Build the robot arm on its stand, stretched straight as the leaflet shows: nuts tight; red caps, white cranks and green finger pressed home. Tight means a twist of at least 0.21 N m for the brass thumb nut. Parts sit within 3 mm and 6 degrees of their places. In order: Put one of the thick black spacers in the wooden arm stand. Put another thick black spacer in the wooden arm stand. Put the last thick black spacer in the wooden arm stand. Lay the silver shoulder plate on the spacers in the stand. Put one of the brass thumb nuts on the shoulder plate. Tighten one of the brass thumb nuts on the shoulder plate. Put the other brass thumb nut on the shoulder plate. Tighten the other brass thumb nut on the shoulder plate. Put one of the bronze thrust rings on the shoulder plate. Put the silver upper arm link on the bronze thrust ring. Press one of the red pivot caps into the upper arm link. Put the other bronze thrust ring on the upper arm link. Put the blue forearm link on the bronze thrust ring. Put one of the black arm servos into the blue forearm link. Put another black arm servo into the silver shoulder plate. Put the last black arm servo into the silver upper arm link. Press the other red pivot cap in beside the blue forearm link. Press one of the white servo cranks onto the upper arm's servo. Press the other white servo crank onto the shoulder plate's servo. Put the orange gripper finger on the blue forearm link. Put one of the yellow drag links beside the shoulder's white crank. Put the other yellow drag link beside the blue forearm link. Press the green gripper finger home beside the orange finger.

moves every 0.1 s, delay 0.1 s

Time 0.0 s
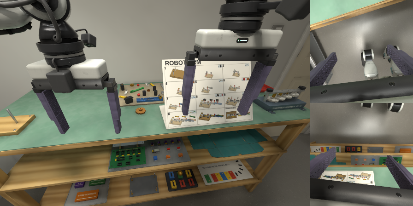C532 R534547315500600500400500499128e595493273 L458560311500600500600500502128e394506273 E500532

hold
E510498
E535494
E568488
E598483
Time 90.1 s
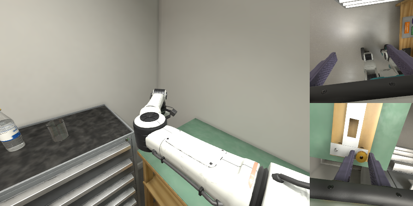C525 R503625394500600500435500424034e496553319 L414564264500600500576500565128e390509194 E460525

R500500501500446500500
R500500501500445500500e502505501
R500500500500445500500
R500500499500446500500
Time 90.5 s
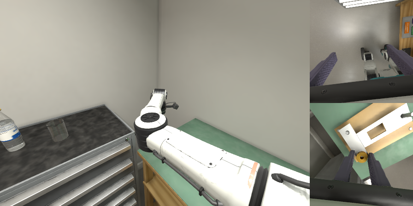C525 R503625394500600500512500401034e497554319 L414564264500600500576500565128e390509194 E460525

R500500500500446500500
R500500500500446500500
R500500500500446500500
R500500500500445500500
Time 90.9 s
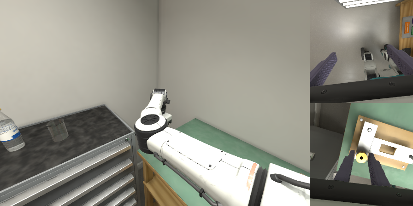C525 R503625394500600500581500441034e497555319 L414564264500600500576500565128e390509194 E460525

R499500500500445500500
R500500500500446501500
R500500500500446501500
R501500500500446500500
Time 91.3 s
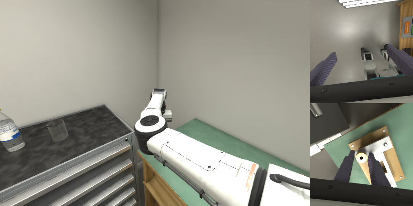C525 R503625394500600500598500520034e497556319 L414564264500600500576500565128e390509194 E460525

R500501500500446500500
R499501500500446500500
R500500500500446500500
R500500500500445500500
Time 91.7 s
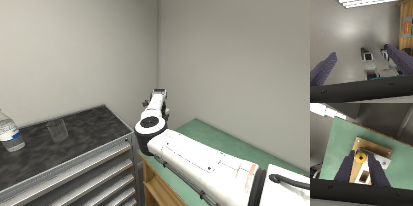C525 R503625394500600500552500585034e497557319 L414564264500600500576500565128e390509194 E460525

R500500500500445500500
R500500500500446500500
R500500500500446500500
R500500500500446500500
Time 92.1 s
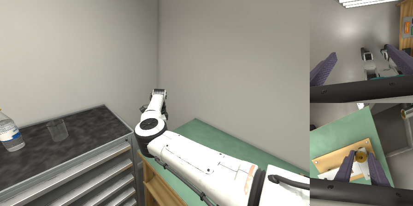C525 R503625394500600500473500596034e497558319 L414564264500600500576500565128e390509194 E460525

R500500499500446500500e502507500
R500500499499449500500
R500500500500468500500
R500500500500489500500
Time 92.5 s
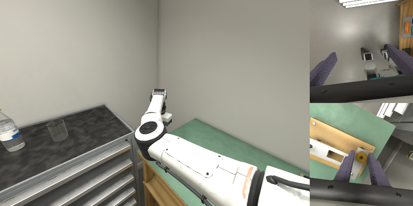C525 R503625394500600500412500547034e498560319 L414564265500600500576500565128e390509194 E460525

hold
R500500500500500500466
hold
R500500500
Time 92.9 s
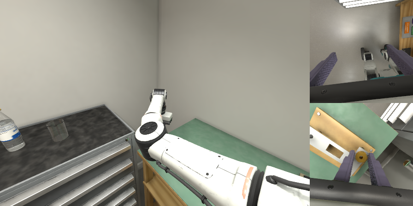C525 R503625394500600500407500538034e498560319 L414564264500600500576500565128e390509194 E460525

hold
R500500500500504500500
R500500500500523500500
R500500500500544500500
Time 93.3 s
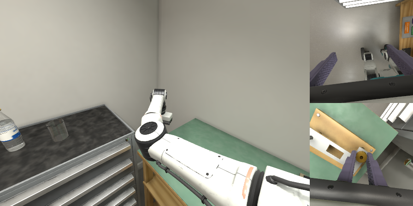C525 R503625394500600500410500544026e498560319 L414564264500600500576500565128e390509194 E460525

R500500500500553500500
R500500500500554500500
R499500501500555500500
R499500501500555500500
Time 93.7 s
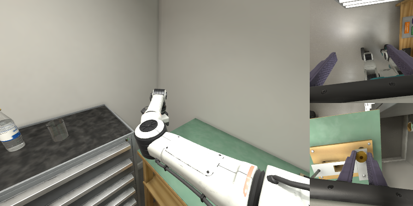C525 R503625394500600500468500595026e497559319 L414564265500600500576500565128e390509194 E460525

R500500501500554500500
R500500501500554500500
R500500501500555500500
R499500501500555500500
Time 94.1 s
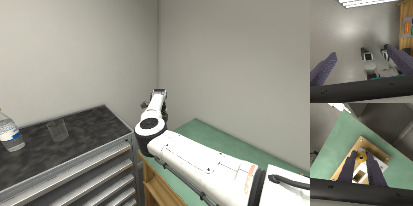C525 R503625394500600500548500588026e497557319 L414564265500600500576500565128e390509195 E460525

R499500501500554500500
R500500501500554500500
R500500501501555500500
R500500501501555500500
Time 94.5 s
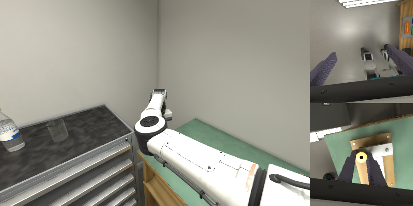C525 R503625394500600500597500524026e497556319 L414564265500600500576500565128e390509195 E460525

R500500501500555500500
R500500501500554500500
R500500501500554500500
R500500501500555500500
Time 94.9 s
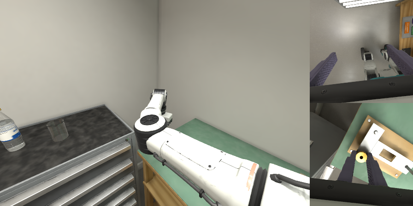C525 R503625394500600500583500445026e497555319 L414564265500600500576500565128e390509195 E460525

R500500501500555500500
R500500501500555500500
R500500501500555500500
R500500501500554500500
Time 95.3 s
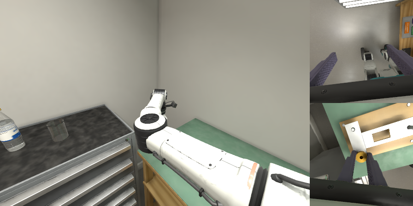C525 R503625394500600500515500401026e496554319 L414564265500600500576500565128e390509195 E460525

R500500501500554500500
R500500501500555500500
R500500501500555500500
R500500501500554500500
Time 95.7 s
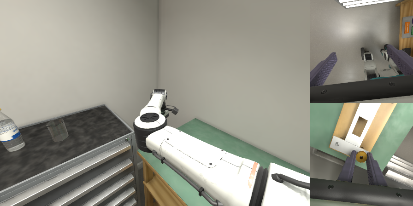C525 R503625394500600500437500422026e496553319 L414564265500600500576500565128e390509195 E460525

R500500500500554500500
R500500500500551500500
R500500500500532500500
R500500500500511500500
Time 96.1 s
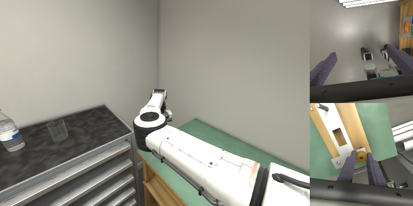C525 R503625394500600500401500486026e496553319 L414564264500600500576500565128e390509194 E460525

hold
hold
R500500500500500500510
R500500500500500500508
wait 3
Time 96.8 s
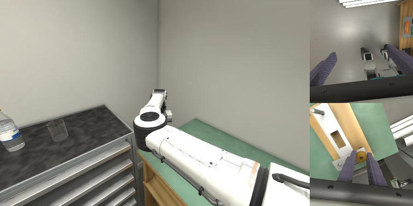C525 R503625394500600500400500490034e496553319 L414564264500600500576500565128e390509194 E460525

hold
R500500500500488500500
R500500500500466500500
R500500500500451500500
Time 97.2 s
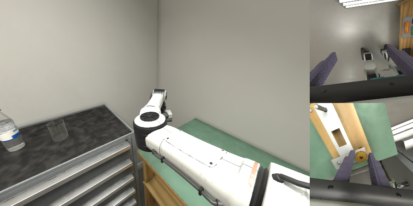C525 R503625394500600500403500476034e496553319 L414564264500600500576500565128e390509194 E460525

R500500500500446500500
R500500500500445500500
R500500500500446500500
R500500500500446500500
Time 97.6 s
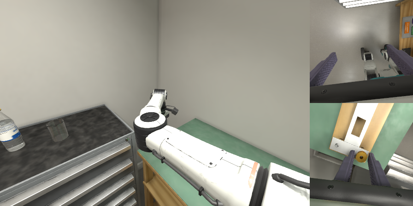C525 R503625394500600500451500413034e496553319 L414564264500600500576500565128e390509194 E460525

R500501500500445500500
R500501500500445500500
R500500500500446500500e501505500
R500500500500446500500
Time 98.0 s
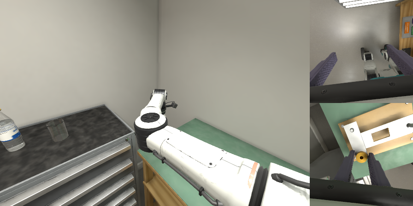C525 R503625394500600500531500405034e497553319 L414564264500600500576500565128e390509194 E460525

R500500500500446500500
R500500501501446500500
R500500500501445500500
R500500500500445500500
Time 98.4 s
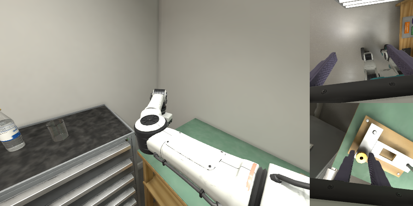C525 R503625394500600500591500458034e497555319 L414564264500600500576500565128e390509194 E460525

R500500500500446500500
R500500500500446500500
R499500500500445500500
R500500500500445500500
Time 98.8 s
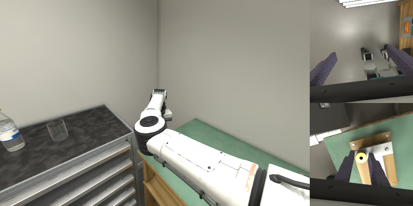C525 R503625394500600500592500538034e497556319 L414564264500600500576500565128e390509194 E460525

R501500500500446500500
R500500499499446500500
R499500499499446500500
R500500500500446500500
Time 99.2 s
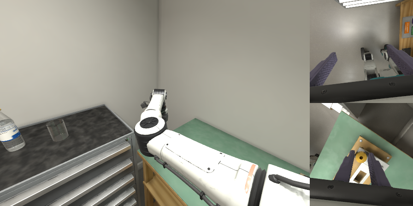C525 R503625394500600500544500590034e497557319 L414564264500600500576500565128e390509194 E460525

R501500501500445500500
R500500500500445500500
R500500500500446500500
R500500500500446500500
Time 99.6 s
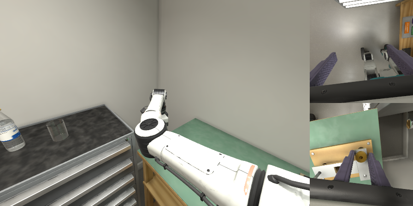C525 R503625394500600500454500589034e497558319 L414564264500600500576500565128e390509194 E460525

R500500500500446500500e502507500
R500500500500458500500
R500500500500480500500
hold
